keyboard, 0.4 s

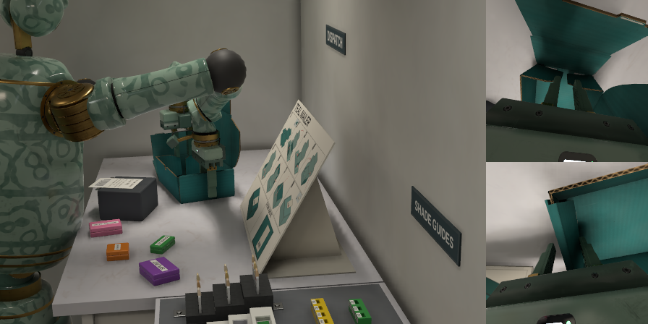R -108 581 1810, 0 100 2, -36 -2 93, 46. L -186 534 2018, 1 100 1, 94 -1 35, 25. Base. Camera 610, -1 27 96, 100 3 0

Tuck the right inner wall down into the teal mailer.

R> f15 s1 x40 L> z2 B 0 0 -0.1
